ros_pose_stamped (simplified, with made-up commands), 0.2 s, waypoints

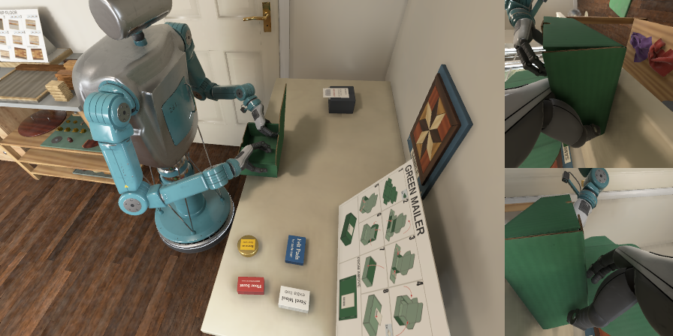R 485 -74 813, 73 34 -59, 0 87 50, 60, tips 15 10 124, 21 85 125, 4 85 126. L 485 139 765, 74 8 -67, -11 99 0, 4, tips 14 -38 123, 22 -56 124, 4 -58 124. Base. Camera 665 -751 1561, -22 63 -74, 97 23 -10
right_pose: {position: {x: 0.4849, y: -0.0739, z: 0.8135}, orientation: {x: 0.102, y: 0.887, z: 0.236, w: 0.384}}
right_gripper: {position: 0.0597}
right_thumb: {thumb_x: 0.0150, thumb_y: 0.0099, thumb_z: 0.1243}
right_index: {index_x: 0.0208, index_y: 0.0845, index_z: 0.1252}
right_middle: {middle_x: 0.0039, middle_y: 0.0846, middle_z: 0.1255}
left_pose: {position: {x: 0.4846, y: 0.1390, z: 0.7655}, orientation: {x: -0.051, y: 0.911, z: 0.021, w: 0.408}}
left_gripper: {position: 0.0038}
left_thumb: {thumb_x: 0.0140, thumb_y: -0.0379, thumb_z: 0.1230}
left_index: {index_x: 0.0223, index_y: -0.0558, index_z: 0.1242}
left_middle: {middle_x: 0.0039, middle_y: -0.0575, middle_z: 0.1239}
base: {forward: 0.0000, left: 0.0000, turn_left: 0.000}

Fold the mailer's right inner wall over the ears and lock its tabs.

right_pose: {position: {x: 0.4856, y: -0.0740, z: 0.8123}, orientation: {x: 0.102, y: 0.887, z: 0.236, w: 0.384}}
right_gripper: {position: 0.0610}
right_thumb: {thumb_x: 0.0152, thumb_y: 0.0094, thumb_z: 0.1243}
right_index: {index_x: 0.0215, index_y: 0.0849, index_z: 0.1253}
right_middle: {middle_x: 0.0039, middle_y: 0.0845, middle_z: 0.1256}
left_pose: {position: {x: 0.4853, y: 0.1399, z: 0.7571}, orientation: {x: -0.048, y: 0.909, z: 0.023, w: 0.414}}
left_gripper: {position: 0.0005}
left_thumb: {thumb_x: 0.0176, thumb_y: -0.0611, thumb_z: 0.1130}
left_index: {index_x: 0.0201, index_y: -0.0423, index_z: 0.1181}
left_middle: {middle_x: 0.0043, middle_y: -0.0520, middle_z: 0.1215}
base: {forward: 0.0000, left: 0.0001, turn_left: 0.000}
